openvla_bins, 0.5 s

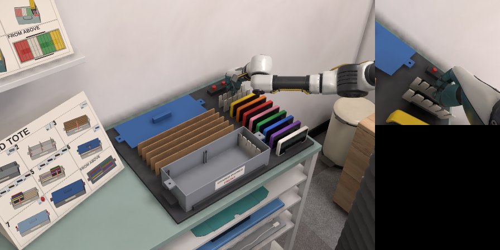R 177 -130 1711, -4 69 73, -57 -62 55, 0, tips 15 42 124, 23 53 125, 6 54 125, -10 40 61, -21 40 54. Base. Camera 1106, -1 -75 -67

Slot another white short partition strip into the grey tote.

128 100 103 128 128 128 0 127 128 129 128 128 128 128 128 128 128 129 127 128 129 126 128 128 128
